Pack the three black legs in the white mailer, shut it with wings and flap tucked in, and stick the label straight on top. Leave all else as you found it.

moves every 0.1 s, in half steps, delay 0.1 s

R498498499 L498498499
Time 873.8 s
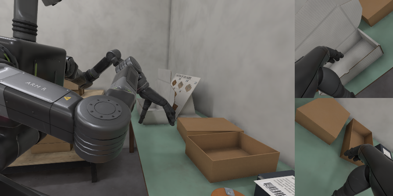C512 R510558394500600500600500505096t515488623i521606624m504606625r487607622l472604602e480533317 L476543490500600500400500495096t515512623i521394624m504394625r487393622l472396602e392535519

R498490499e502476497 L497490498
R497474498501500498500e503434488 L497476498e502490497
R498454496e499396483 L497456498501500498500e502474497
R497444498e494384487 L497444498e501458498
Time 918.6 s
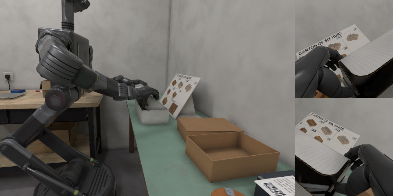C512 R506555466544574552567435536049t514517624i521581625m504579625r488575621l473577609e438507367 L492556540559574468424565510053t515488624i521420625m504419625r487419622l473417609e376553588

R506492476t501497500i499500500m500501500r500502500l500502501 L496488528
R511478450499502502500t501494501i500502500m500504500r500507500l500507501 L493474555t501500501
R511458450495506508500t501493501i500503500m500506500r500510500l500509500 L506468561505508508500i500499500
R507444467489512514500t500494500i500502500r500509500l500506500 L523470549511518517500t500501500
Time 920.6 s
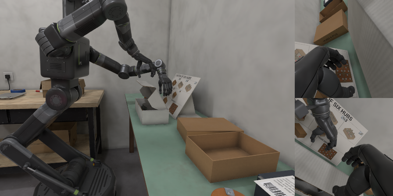C512 R498522497508600502598492520062t515508624i521585625m504586625r488586621l473589609e465447416 L530556519499600500468499595056t515488624i521418626m504418625r487417622l473415609e455521572

L510514418498508499500
L504504464
hold
hold
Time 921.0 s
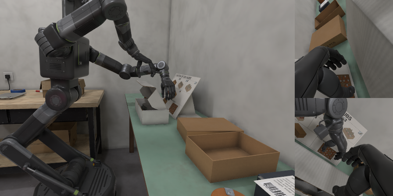C512 R498521496508600502598491520062t515508624i521585625m504586625r488586621l473589609e465447416 L531558508500600500472500596056t515488624i521418626m504418625r487417622l473415609e458521564

hold
hold
hold
R499498497
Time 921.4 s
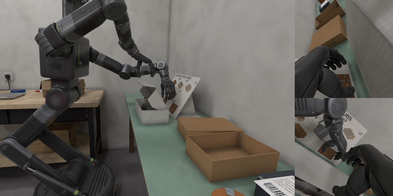C512 R498521496508600502598491520062t515508624i521585625m504586625r488586621l473589609e465447416 L531558508500600500472500596056t515488624i521418626m504418625r487417622l473415609e458521564

R499496497 L497496501
hold
hold
hold
R506518502t500498500i500502500m500502500r500502500l500501500 L495516497
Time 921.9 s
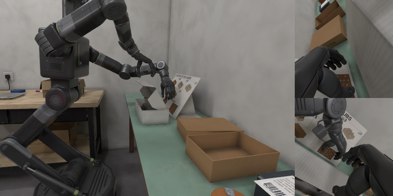C512 R499521496508600502598491520062t515508624i521585625m504586625r488586621l473589609e465447416 L531558508500600500472500596056t515488624i521418626m504418625r487417622l473415609e458521564

R515536503 L493534496
R515548503 L491546496
R509544501 L489542498
R496540499501502498500 L488532497
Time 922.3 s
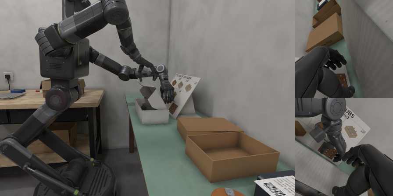C512 R501530497508600502598492520066t515506624i521587626m504587625r488588621l473588609e468453417 L530566508500600500471500596056t515488624i521418626m504418625r487417622l473415609e456524563

R488538497e509518508 L488520497
R483538496499500497500 L491510499
R483538496501500496500t501501500
R489538498502500494500
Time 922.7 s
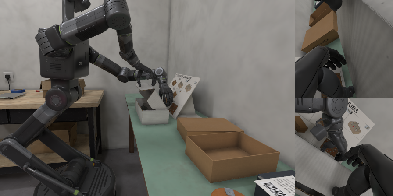C512 R499537496510599502598490519067t515506624i521587626m504587625r488588621l473588609e469457419 L528569508500600500472500596056t515488624i521418626m504418625r487417622l473415609e455527564

R496540499502500489500 L498498499
R500540500502500487500
R503540499503500485500e512530515
R509540501503500485500t501502501
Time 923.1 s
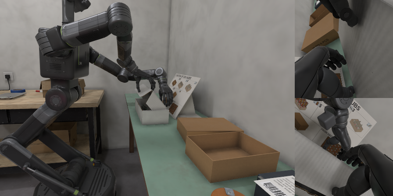C512 R499545496517598504596482519067t515505624i521587626m504587625r488588621l473588609e472463421 L528569507500600500472500596056t515488624i521418626m504418625r487417622l473415609e455527564

R511540502504500483500t501503501
R509542501505500482500t501504501e513560502
R506540499503500481500t501506501e512572500
R498540499504502483500
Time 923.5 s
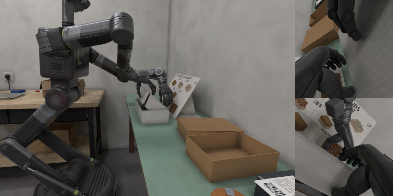C512 R501554497528596506594471520069t515503625i521587626m504587625r488588621l473588609e474473422 L528570507500600500472500596056t515488624i521418626m504418625r487417622l473415609e455527564

R494538498504502486500t501507500
R494530498499500502500
R493522496495500518500t501503500i500499500m500499500r500498500l499500500
R484514495495500523500t500507500i500495500m500496500r500495500l499496500
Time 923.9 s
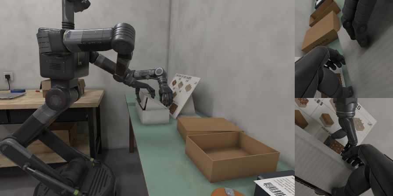C512 R499559497528596506594471519071t515503624i521589625m504590625r488588621l473588610e475479423 L528569507500600500472500596055t514488624i521418626m504418625r487417622l473415609e455526564

R474516493496500517500l499496500e499496497 Lt501501501
R469520492497500512500t499504500m500494500l500498499
R471526493498500511500t500503500m500495500l500502498
R482536495499502509500t500505500i500494500m500493500r500498500l499502498
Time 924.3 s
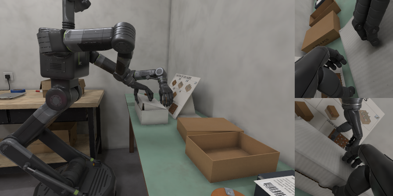C512 R495563495520598504596480520065t515508625i521586625m504590625r488583621l474581611e475479422 L528570508500600500472500596056t515489625i521418626m504418625r487417622l473415609e455526564

R489538498t500506500i500494500m500493500r500497500l499501498
R495528497499500504500m500493500r500496500l499505498
R499508497i500497500m500494500r500496500l499498499 L501494498
R497474493t501503500e498474496 L504464501
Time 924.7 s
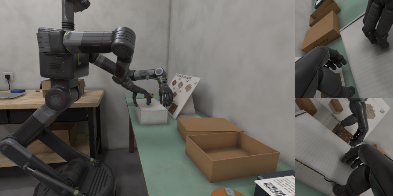C512 R493567495518598504596482519059t515510625i521582625m504586625r488579621l473584609e475483422 L528569507500600500472500596056t515489625i521418626m504418625r487417622l473415609e455526564

R496440488t500502500i500499500l500495500e495448482 L506432506
R502412468501500496500t500497500i500505500m500502500r500508500l500505500e487432458 L495416523
R505410444501500491500t500495500i500507500m500505500r500510500l501507500 L479424539
R512414427502500487500 L462434559
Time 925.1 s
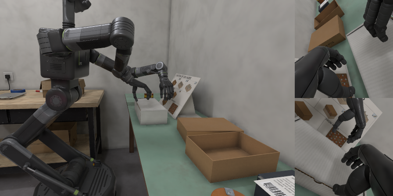C512 R494553489520598504596479519060t515509625i521585625m504584625r488584622l472585609e473472415 L528556512500600500472500596056t515489625i521418626m504418625r487417622l473415609e456522569

R513424425502500489500e462450411 L450440573e488498540
R509452449502500494500l500501500 L445446581e463490579
Rl500501500 L446450575
R498500499l500502500 L465472551
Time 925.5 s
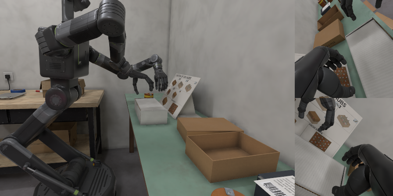C512 R496543479525597506595474519065t515507625i521587625m504587625r488588621l473588609e467465402 L518545526501600500471500596056t515489625i521418626m504418625r487417622l473415609e449521584

Rl499502500 L487486520
L497498501502502501500
hold
R498498499
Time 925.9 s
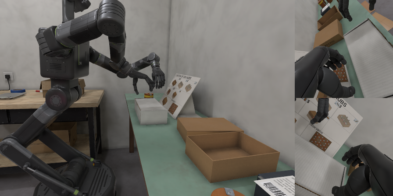C512 R496543479525597505595474519065t515507624i521587625m504587625r488588621l472590609e467465402 L516543529500600500472500596056t515489625i521418626m504418625r487417622l473415609e448520586

hold
hold
R499498502
hold
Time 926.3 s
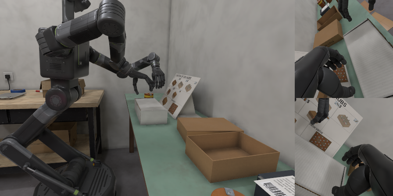C512 R496543479525597505595474519065t515507624i521587625m504587625r488588621l472590609e467465402 L516543529500600500472500596056t515489625i521418626m504418625r487417622l473415609e448520586

R497498501
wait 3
B500497503
B501487510
B503473522
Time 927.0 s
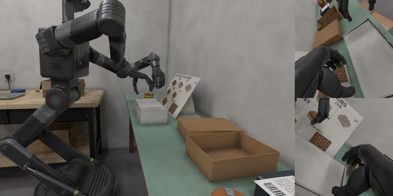C512 R496543480525597505595475520065t515507624i521587625m504587625r488588621l472590609e468465402 L516543529500600500472500596056t515489625i521418626m504418625r487417622l473415609e447520585

B505460533
B506449542
B507441547
B508438551
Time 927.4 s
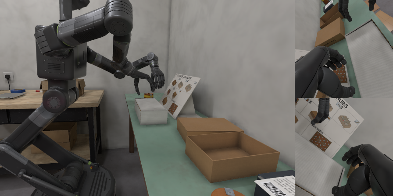C512 R500543473524597508592475529065t515507624i521587625m504587625r488588621l472590609e481465392 L514543524500600500463500593056t515489625i521418626m504418625r487417622l473415609e440520572

L498498503 B509438551
B508442548
B507450542
B505461532
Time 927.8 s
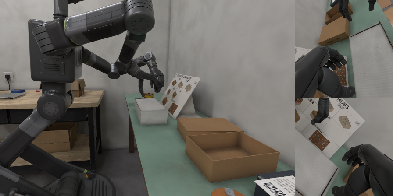C512 R506543465523597511587475541065t515507624i521587625m504587625r488588621l472590609e498465384 L513543518500600500450500586056t515489625i521418626m504418625r487417622l473415609e433520556

B503474521
B501488510
hold
hold
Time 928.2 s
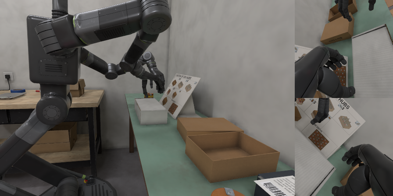C512 R509543463522597513585475546065t515507624i521587625m504587625r488588621l472590609e504465382 L513543516500600501445499584056t515489625i521418626m504418625r487417622l473415609e431520551

hold
hold
hold
hold
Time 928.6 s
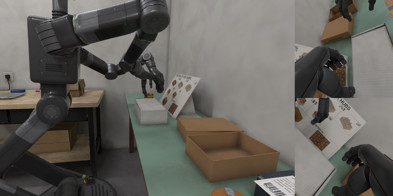C512 R509543463522597512585474546065t515507624i521587625m504587625r488588621l472590609e504465381 L513543517500600500445500584056t515489625i521418626m504418625r487417622l473415609e432520551

hold
hold
Rt500499500
Rt500496500i499505501m500489496r500495499l500499500
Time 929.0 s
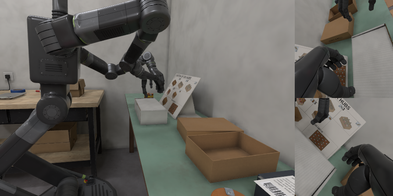C512 R509543463522597512585474546065t515507624i521587625m504587625r488588621l472590609e504465381 L513543516500600500445500584056t515489625i521418626m504418625r487417622l473415609e432520551

Rt500490500i497511500m501470483r500477492l502484502
Rt500485499i495515499m502461465r501456470l506459490
Rt500485499i495513498m502469455r502459455l507451467
Rr502477455l504468453
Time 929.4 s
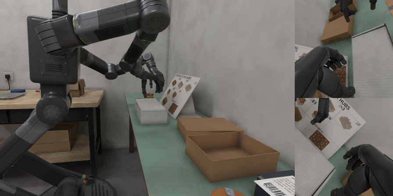C512 R509543463522597512585474546067t515495624i517601625m505551600r489553604l477560607e504465381 L513543516500600500445500584056t515489625i521418626m504418625r487417622l473415609e432520551

Rl501489463
Rm500500495
Rl500501493
R508500477494490498500t500507501i500495501r500500499
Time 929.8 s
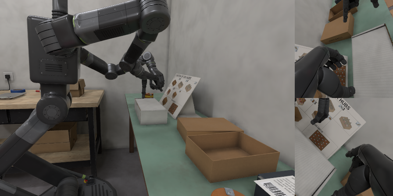C512 R509543463522597512585474546071t515488623i515605624m506543575r490540567l479538563e504465381 L513543516500600500445500584056t515489625i521418626m504418625r487417622l473415609e432520551

R525502433481468497500t500512501i500490501r500500499e482496403
R541504393470452495500t500516501i500488501e466518340
R546506377467444495500t500514500i500491499e447534320
R546508375466442494500t500513500i500490499e434524348
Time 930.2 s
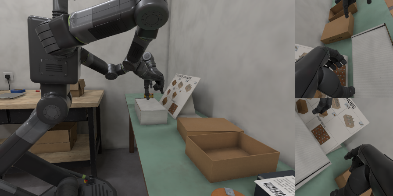C512 R515544449523597503571481568051t515502624i515593626m506544574r490540566l478539560e497468355 L513543517500600500445500584056t515489625i521418626m504418625r487417622l473415609e432520551

R546506377464442493500t500514500i500488500
R541504389467444493500t500514500i500486500
R537504407470452495500i500487500
R532504418474458495500t500506499i500492499m500500499r500500499l501500499e463470469
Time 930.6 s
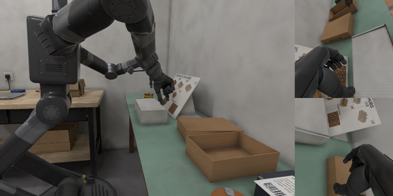C512 R524546424528595490539498592028t515518624i515578625m506544574r490540566l478539560e485464337 L513543516500600500445500584056t515489625i521418626m504418625r487417622l473415609e432520551

R531502423474462495500t500498500i500499500m500499500r500501500l501500500e469494468
R531502420474462495500t500499500i500498500e468516460
R529504419474460495500t501514497i501484497m500500498r500500498l500500499e470530459
R531504413474456495500t500502500i500498500m500501500r500499500l499500500e470544459
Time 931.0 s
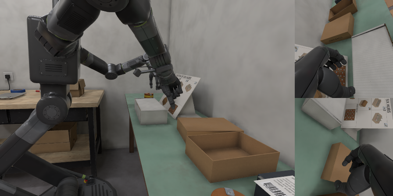C512 R531547408535592482514513598023t515520624i515573625m506543574r490541566l479539560e478466330 L513543516500600500445500584056t515489625i521418626m504418625r487417622l473415609e432520551

R534506400470450495500t501512498i501490498m500501499r500500499l500500499e472556463
R540508387466446494500t499493502i499508502m500500502r500500501l500500501e474556466
R541508381464444493500e480550475
R544506378464442493500e484538485 Le501500498
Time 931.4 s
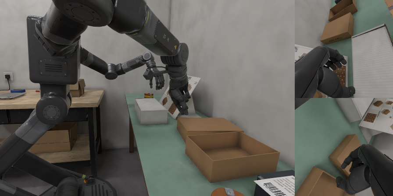C512 R539548387545586478482533593014t515527624i516567625m506544574r490540566l479539559e473477322 L513543516500600500445500584056t515489625i521418626m504418625r487417622l473415609e432520551

R544508378462442492500t500497500
R544506378462442492500
R542508380462442492500
R545506376461442494500
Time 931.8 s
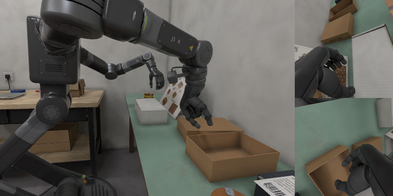C512 R548550362558579478451555568021t515522624i515572626m506543575r490540566l479539560e471480321 L513543516500600500445500584056t515489625i521418626m504418625r487417622l473415609e432520551

R545508376461442494500
R546508382462442492500
R541518389464446493500
R532528411471456493500
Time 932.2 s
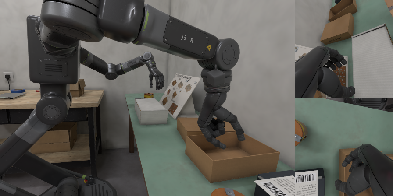C512 R558552337569571485434570529021t515521624i515572626m506543575r490540566l479539560e472482321 L513543516500600500445500584056t515489625i521418626m504418625r487417622l473415609e432520551

R520540439483474496500
R511550464
R505556482
R502554487
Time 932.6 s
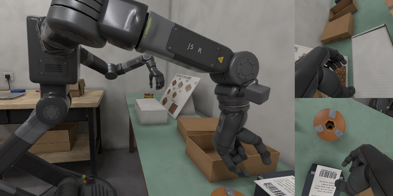C512 R562561326572569489432573511021t515521624i515572626m506543575r490540566l479539560e474484323 L513543516500600500445500584056t515489625i521418626m504418625r487417622l473415609e432520551

R499530494
hold
hold
hold
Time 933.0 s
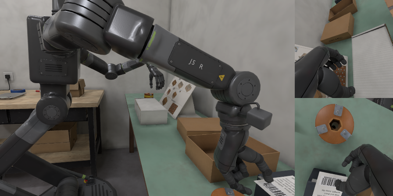C512 R562567324572568489432573511021t515521624i515572626m506543575r490540566l479539560e475485324 L513543516500600500445500584056t515489625i521418626m504418625r487417622l473415609e432520551

hold
R499496502
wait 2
R507504493t500502500i500498500 L493498515500516500500i500501500m500502500r500502500l500501500
R517512485t500505500i500494500 L490498527500530500500t500495500i500507500m500507500r500507500l500506500
